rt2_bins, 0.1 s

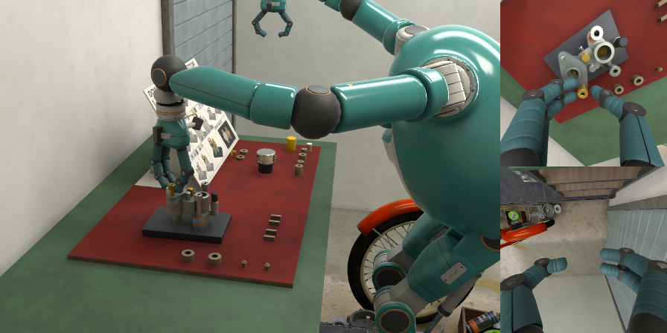R 540 -526 297, 1 0 -100, 100 1 1, 42, tips 0 -30 129, 12 29 130, -12 29 130. L 606 397 133, 0 0 -100, -83 56 0, 19, tips 0 19 146, 12 -18 146, -12 -18 147. Base. Camera 262 1387 610, 16 -91 -39, -98 -19 2

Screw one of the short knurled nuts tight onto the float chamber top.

0 128 128 128 128 128 128 170 128 128 128 128 128 128 128 128 128 128 128 128 128 128 116 234 128 128 128 128 128 128 128 128 128 128 128 128
